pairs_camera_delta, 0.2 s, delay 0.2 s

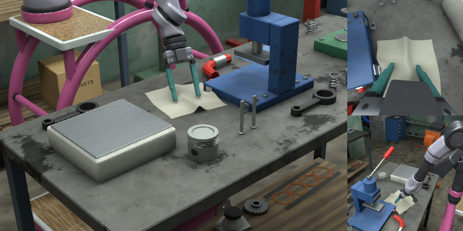R 38 -62 1725, 21 98 -2, -94 20 -26, 61. Camera 756, -3 -89 -46

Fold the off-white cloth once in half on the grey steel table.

position x=-21 y=+6 z=-4 rotation rx=+0.5 ry=+0.0 rz=+0.1 grip=+1
